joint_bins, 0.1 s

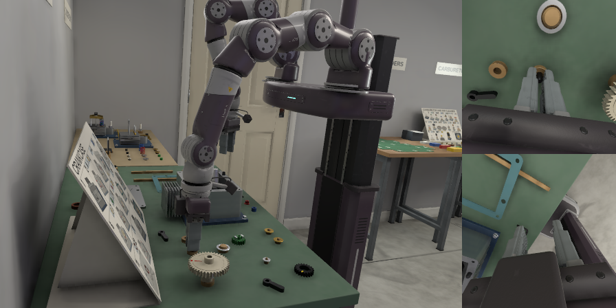R joints 13 33 52 117 0 -22 38, 234 -228 131, -1 0 -100, -77 -64 0, 40. L joints 12 79 13 69 0 19 -16, 488 276 25, 0 0 -100, 7 100 0, 11. Torso joints 902. Base. Camera 699 1017 426, -35 -91 -23, -94 34 8

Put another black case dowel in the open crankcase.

128 128 128 128 128 128 128 109 128 128 128 128 128 128 128 1 128 128 128 128
